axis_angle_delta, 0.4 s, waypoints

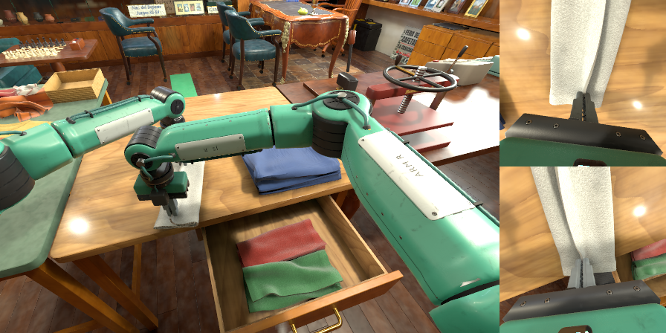R 531 138 815, 0 -1 -100, -7 -100 1, 3. L 730 126 815, 1 0 -100, 8 100 0, 3. Base. Head -8 42. Camera 139 -11 1308, 73 -10 -67, -14 -99 0

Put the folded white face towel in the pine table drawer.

right position: 0.2 1.5 0.3; rotation: -0.98 0.21 -0.03 2.7; gripper: 0.4
left position: 0.2 1.4 0.3; rotation: -1.00 -0.02 0.02 2.8; gripper: 0.4
base: 0.0 0.0 0.0
